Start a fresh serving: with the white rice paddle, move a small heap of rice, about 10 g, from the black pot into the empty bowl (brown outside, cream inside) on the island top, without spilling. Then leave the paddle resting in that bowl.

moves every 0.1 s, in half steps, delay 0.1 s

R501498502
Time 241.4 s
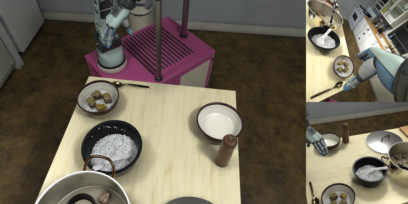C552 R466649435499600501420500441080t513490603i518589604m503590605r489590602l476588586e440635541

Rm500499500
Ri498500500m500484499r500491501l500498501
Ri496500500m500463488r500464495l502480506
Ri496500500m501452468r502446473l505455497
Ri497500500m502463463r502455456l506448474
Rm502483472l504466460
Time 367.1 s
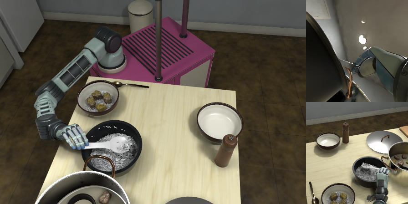C552 R437697356566518427537408511000t512533604i518545605m501544605r489543602l477542592e359761469

hold
hold
hold
hold
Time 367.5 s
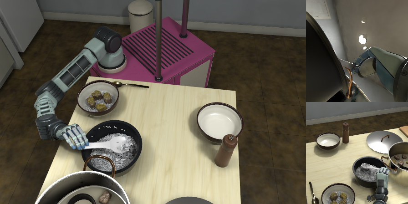C552 R437697356566518427537408511000t513533604i518545605m502544605r489543602l477542592e359761469

hold
hold
hold
hold
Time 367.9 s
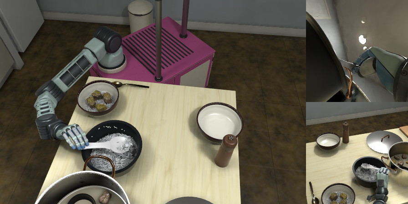C552 R437697356566518427537408511000t513533604i518545605m502544605r489543602l477542592e359761469

hold
hold
hold
hold
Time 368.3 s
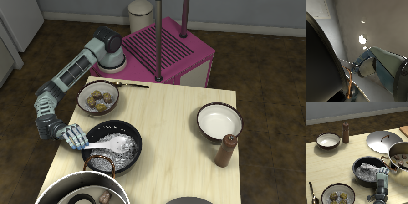C552 R437697356566518427537408511000t513533604i518545605m502544605r489543602l477542592e359761469

hold
hold
hold
hold
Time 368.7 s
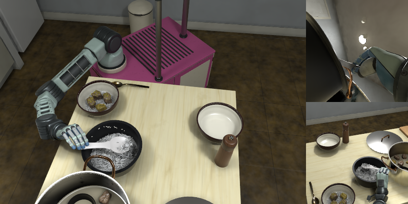C552 R437697356566518427537408511000t513533604i518545605m502544605r489543602l477542592e359761469

hold
hold
hold
hold
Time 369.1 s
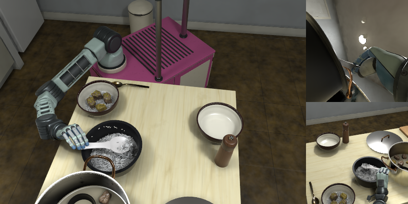C552 R437697356566518427537408511000t513533604i518545605m502544605r489543602l477542592e359761469

hold
hold
hold
Ri498478488m502489494
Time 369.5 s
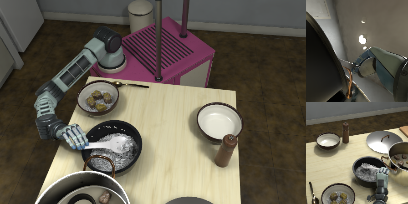C552 R437697356566518427537408511000t513533604i518545605m502544605r489543602l477542592e359761469

hold
hold
Ri498478487m503488493
hold
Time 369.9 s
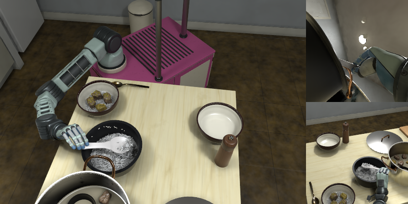C552 R437697356566518427537408511000t513533604i518545605m501544605r489542602l477542592e359761469

hold
Rm501490494
hold
hold
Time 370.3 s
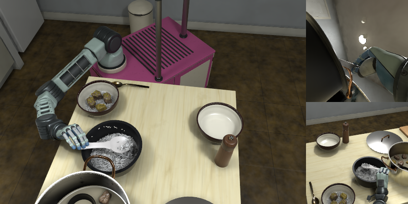C552 R437697356566518427537408511000t513532604i518545605m504544605r489542602l477542592e359761469

R501500502499498503500
R498502501499498507500
R498504501497498512500
R496506500496498517500
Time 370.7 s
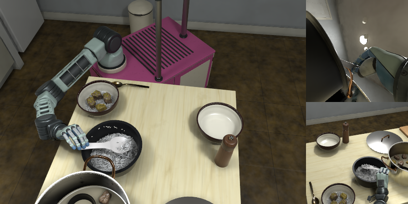C552 R437697356566519427539409512000t513533604i518545605m504544605r489542602l477542592e359760469

R498508501497496519500
R503506501496498517500
R508506503497500514500
R514504507497500514500
